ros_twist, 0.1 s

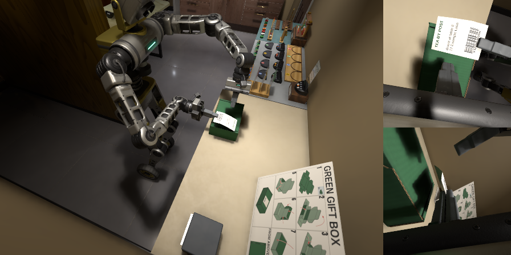R 469 -106 942, 99 -11 -2, 2 0 100, 0. L 537 -44 986, 0 -30 -95, -100 1 -1, 0. Base. Camera 524 -701 1574, -18 60 -78, 95 31 2

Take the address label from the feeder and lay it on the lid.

right_twist: {linear: {x: 0.015, y: 0.163, z: -0.033}, angular: {x: 0.00, y: 0.00, z: 0.00}}
right_gripper: {position: 0.000}
left_twist: {linear: {x: 0.000, y: 0.000, z: 0.000}, angular: {x: 0.00, y: 0.00, z: 0.00}}
left_gripper: {position: 0.000}
cmd_vel: {linear: {x: 0.000, y: 0.000}, angular: {z: 0.00}}
